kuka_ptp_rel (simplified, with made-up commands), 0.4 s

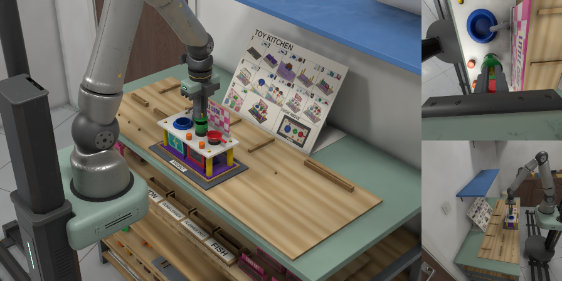R joints 7 15 18 128 -7 38 105, 418 61 175, 1 1 -100, 100 1 1, 11. Torso joints 549. Base. Camera -540 -1154 1094, 53 65 -55, 77 -64 0

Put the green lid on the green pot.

PTP_REL {A1 -0.33, A2 1.30, A3 -0.74, A4 0.57, A5 -1.07, A6 -1.43, A7 0.53}
GRIP(0.0)
